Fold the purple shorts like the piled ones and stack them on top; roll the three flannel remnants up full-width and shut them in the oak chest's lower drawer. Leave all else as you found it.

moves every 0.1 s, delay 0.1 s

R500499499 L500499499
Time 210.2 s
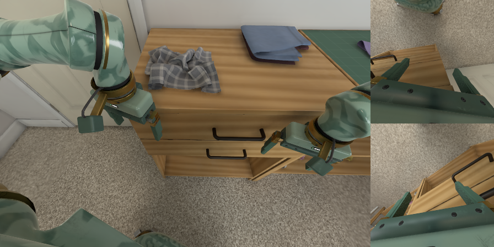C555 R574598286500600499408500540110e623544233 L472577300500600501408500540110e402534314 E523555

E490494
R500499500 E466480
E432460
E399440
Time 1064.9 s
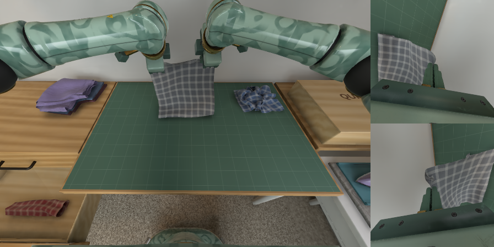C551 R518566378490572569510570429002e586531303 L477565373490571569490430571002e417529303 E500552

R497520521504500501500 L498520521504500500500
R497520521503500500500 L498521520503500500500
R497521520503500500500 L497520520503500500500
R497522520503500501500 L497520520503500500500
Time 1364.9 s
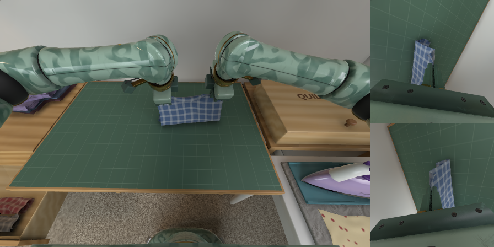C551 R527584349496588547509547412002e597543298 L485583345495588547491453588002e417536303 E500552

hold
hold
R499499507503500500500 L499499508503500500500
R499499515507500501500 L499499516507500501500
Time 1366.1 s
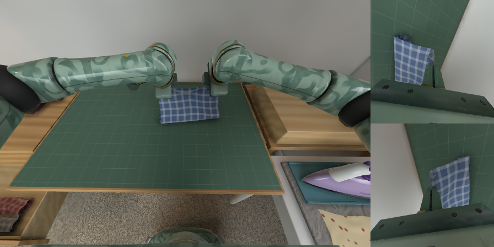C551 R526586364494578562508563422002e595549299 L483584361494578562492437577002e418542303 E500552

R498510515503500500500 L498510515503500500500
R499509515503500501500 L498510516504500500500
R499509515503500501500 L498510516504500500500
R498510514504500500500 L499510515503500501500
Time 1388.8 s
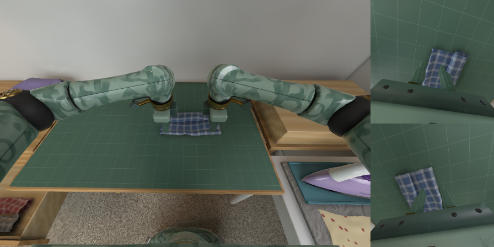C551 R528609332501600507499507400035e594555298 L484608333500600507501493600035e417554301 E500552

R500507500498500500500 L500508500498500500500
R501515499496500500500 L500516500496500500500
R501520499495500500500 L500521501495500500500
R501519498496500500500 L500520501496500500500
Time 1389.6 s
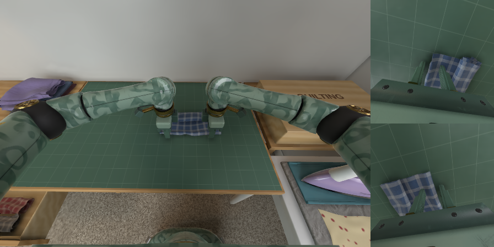C551 R528621332501600499499499400035e591562297 L484620333500600500501500600035e420560300 E500552

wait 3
L500502500
hold
hold
R500500500500500500492 L500502500499500500493
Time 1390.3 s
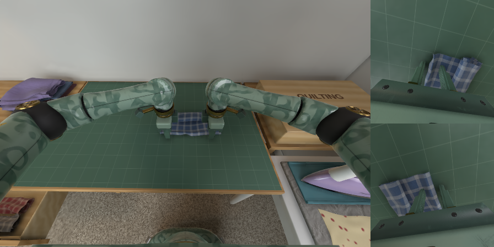C551 R528621332501600500499500400035e591562297 L484620333500600500501500600035e420561301 E500552

hold
L500502499
L500502498500500500500
R500500500500500500494 L500502499500500500493
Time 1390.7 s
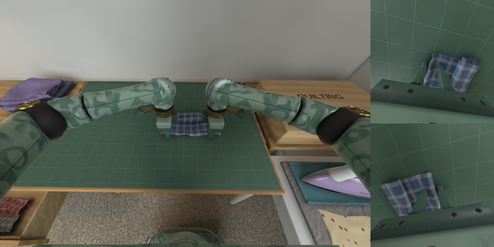C551 R528621332501600500499500400027e592562297 L484620334500600500501500600028e420561301 E500552

hold
hold
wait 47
R500500500500500500490 L500502498499500500490
R500500500500500500490 L500502498499500500490
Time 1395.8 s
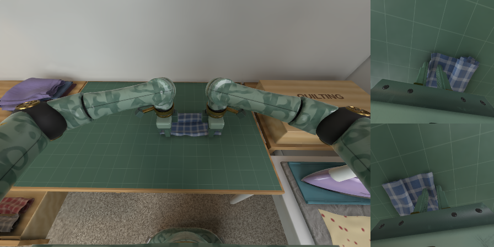C551 R528621332501600500499500400021e591562297 L484620334500600501501499600022e420561300 E500552

hold
R500500499500500500503 L500502498499500500503
R500500499500500500497 L500502498499500500497
hold
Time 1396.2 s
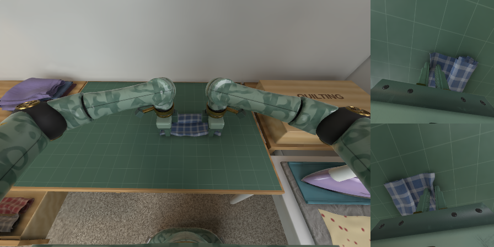C551 R528621332501600500499500400015e592562297 L484620333500600500501500600014e420561301 E500552

L500502499500500500500
hold
R500500500500500500495
hold
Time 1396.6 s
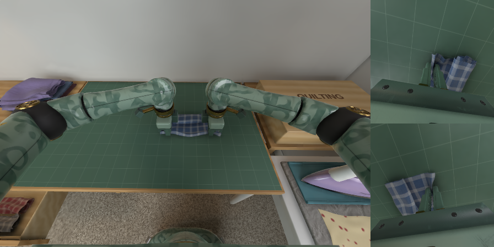C551 R528621332501600500499500400002e592562297 L484620333500600500501500600009e420561301 E500552

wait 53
R500494502499500500500 L500496500499500500500
R500488504498500500500 L500490502498500500500
R499484504497500501500 L500485504497500500495
R500485504497500500500 L500484503497500500493
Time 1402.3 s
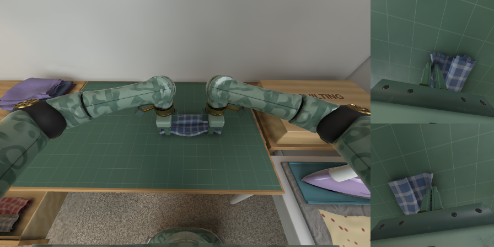C551 R528619333501600499499499400002e591561297 L484619334500600499501501600008e420560301 E500552

R500485509497500500500 L500485506497500500500
R500486513497500500500 L499486510497500500500
R500485515497500500500 L499486513497500500500
R500487514497500500500 L500487513497500500500
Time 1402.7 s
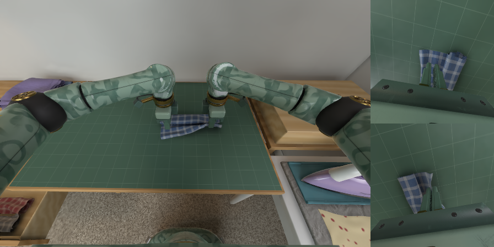C551 R528613337500600494499494400002e589556299 L484613337500600494501506600002e422556303 E500552

R500491513497500500500 L501492512497500500500
hold
hold
L499499499
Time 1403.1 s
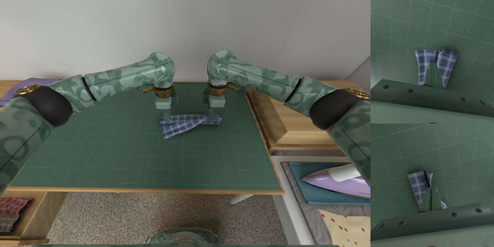C551 R528609342500600490499490400002e585554301 L484609341500600490501510599000e426553304 E500552

hold
R500500500
hold
hold
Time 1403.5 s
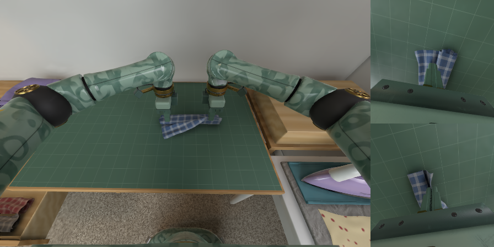C551 R528609342500600490499490400002e585554301 L484609341500600490501510600000e426553304 E500552

R500503492502500500500 L500497494502500500513
R500507486503500500500 L501496488503500500525
R500509482504500500500 L501495485504500500500
R500510483504500500500 L501495486504500500507
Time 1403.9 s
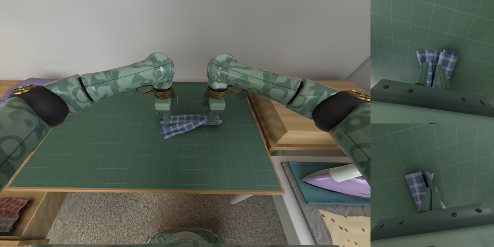C551 R528611339500600493499493400002e587555300 L484608339500600493501507600025e424553303 E500552

R500512486503500500500 L500500488503500500500
R500513489502500500500 L501505487502500500508
R500514491502500500500 L501509487502500500500
R500512492502500500500 L501508488502500500500
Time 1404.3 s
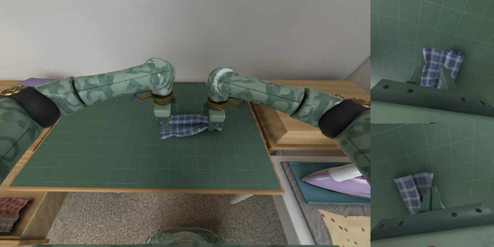C551 R528616333500600498499498400002e591558298 L485608334500600498501502600040e420553303 E500552

R500508494 L500505493
R500502498501500500500 L500501497
hold
hold
